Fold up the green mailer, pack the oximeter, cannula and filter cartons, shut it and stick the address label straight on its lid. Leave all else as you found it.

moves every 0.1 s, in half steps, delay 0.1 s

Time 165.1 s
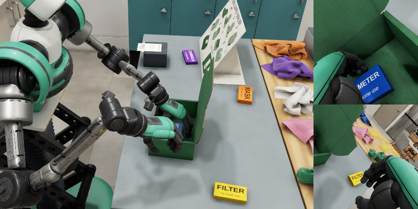C536 R511674435518598509588479543026t515527624i521567625m505568625r488568622l473570609e419685406 L524722509500600500401500514075t515498625i521408625m504408625r487407622l473406608e464694588

L498406502l500498499
L499410514
L496426532e519474515
L493454563502498500500
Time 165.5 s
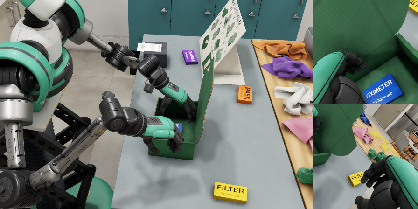C536 R511674435519598509588479543026t515527624i521567625m505568625r488568622l473570609e419685406 L524704511500600500401500513086t515504625i521403625m504403625r487402622l473403606e468690586

L491476589500496500500
L488494603500494500500
L488496605500494500500
L490496605500494500500
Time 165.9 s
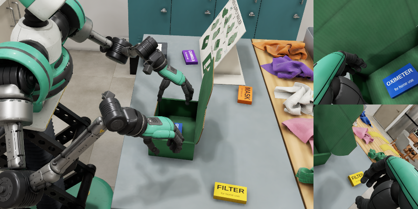C536 R511674435518598509588479543026t515527624i521567625m505568625r488568622l473570609e419685406 L522698527500600500401500510086t515504625i521403625m504403625r487402621l473403606e465689599

L492496605500494500500
L498498604502494502500e450476582
L504498604502496502500e452470578
L514496603500496500500
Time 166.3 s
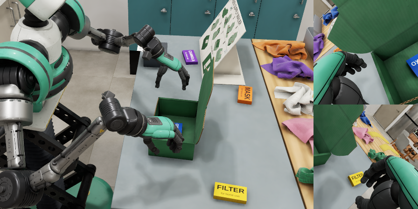C536 R511674435518598509588479543026t515527624i521567625m505568625r488568622l473570609e419685406 L520697549500600500400500506086t515504625i521403625m504403625r487402621l473403606e455686616

L520498603500494500500
L526496602500494500500
L528496602500494500500
L530496602500494500500
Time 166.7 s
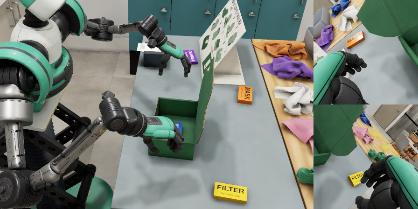C536 R511674435519598509588479543026t515527624i521567625m505568625r488568622l473570609e419685406 L524696571500600500400500503086t515504625i521403625m504403625r487402621l473403606e444680630

L530496602502494500500
L530498602502494500500
L530498602500494500500
L530496602500494500500
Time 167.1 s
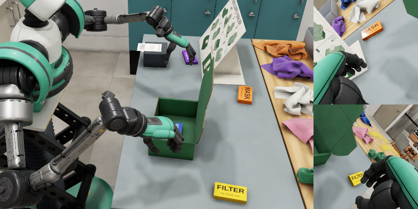C536 R511674435519598509588479543026t515527624i521567625m505568625r488568622l473570609e419685406 L530696593500600500400500499086t515504625i521403625m504403625r487402621l473403606e437673637

L530496602
L530498602500496500500
L530496602500494500500
L530496600502494498500
